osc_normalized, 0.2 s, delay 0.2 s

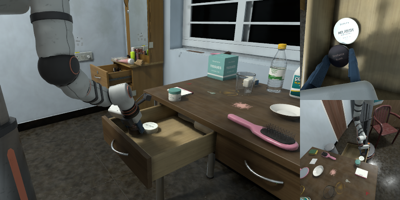R 322 -295 656, 45 -17 -88, -36 -93 0, 58. Camera -427 -505 1079, 91 20 -36, 21 -98 -2

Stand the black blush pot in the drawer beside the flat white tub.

[0.005, 0.000, -0.022, 0.000, 0.000, 0.000, 0.02]
